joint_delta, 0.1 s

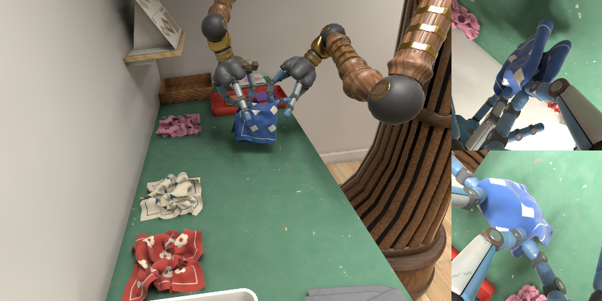R joints 14 86 -110 84 102 -75 67, 614 42 207, -26 0 -97, 97 1 -26, 0, tips 0 -14 181, 146 0 157, 0 3 171, -146 0 157. L joints 48 47 -124 136 -8 -102 85, 506 41 206, 71 1 -71, -71 -1 -71, 0, tips 0 8 177, 146 0 157, 0 -9 172, -146 0 157. Torso joints 478. Base. Camera 706 1048 644, -1 -85 -52, -99 7 -10

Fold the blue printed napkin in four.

R502502490500504509495500t500511494m500491493r500500501 L495495500491497503502501t500493496i500500500m500508495r500500500 B500500500
